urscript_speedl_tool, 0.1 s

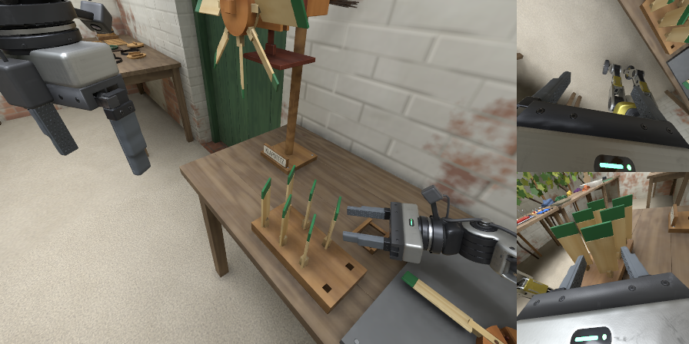R 199 400 314, -89 26 38, 39 0 92, 64. L -196 163 237, 0 100 0, 94 0 -34, 110. Base. Camera 539, 0 63 77, 100 0 0

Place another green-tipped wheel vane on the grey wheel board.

speedl(in_tool([-0.001, 0.000, 0.070, 0.00, 0.00, 0.00]), a=5) # right
rq_move(107) # right
speedl(in_tool([0.000, 0.000, 0.000, 0.00, 0.00, 0.00]), a=5) # left
rq_move(0) # left
set_base([0.000, 0.000, 0.00])
